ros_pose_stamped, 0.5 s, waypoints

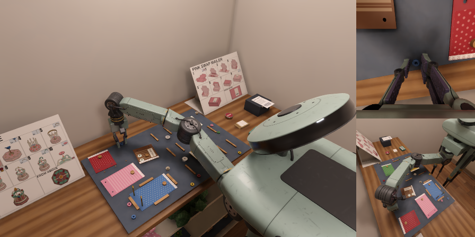R 866 155 850, 0 0 -100, 22 97 0, 26. Base. Camera -26 522 1685, 62 -51 -60, -64 -77 1
pose: {position: {x: 0.8657, y: 0.1554, z: 0.8504}, orientation: {x: 0.113, y: 0.994, z: 0.002, w: 0.001}}
gripper: {position: 0.0256}
base: {forward: 0.0000, left: 0.0000, turn_left: 0.000}

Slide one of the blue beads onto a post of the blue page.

pose: {position: {x: 0.8657, y: 0.1553, z: 0.8494}, orientation: {x: 0.112, y: 0.994, z: 0.002, w: 0.000}}
gripper: {position: 0.0126}
base: {forward: -0.0001, left: 0.0000, turn_left: 0.000}
